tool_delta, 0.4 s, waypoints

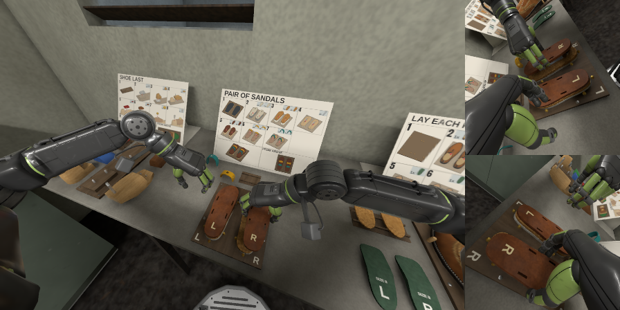R 80 441 217, -1 100 1, -94 -1 34, 63, tips 15 8 124, 24 86 126, 6 87 126, -10 42 56, -22 42 51. L -114 388 282, 0 100 0, -99 0 14, 45, tips 15 -17 125, 24 -76 125, 6 -77 125, -10 -40 66, -21 -39 60. Base. Head 4 42. Camera 1397, 0 68 74, 100 0 0

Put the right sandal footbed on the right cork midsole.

R502519499500500500486t500512500i499495500m500494499r500500499l500500500 L500500500t500500500i500500500m500500500r500500500l500499500 B500500500
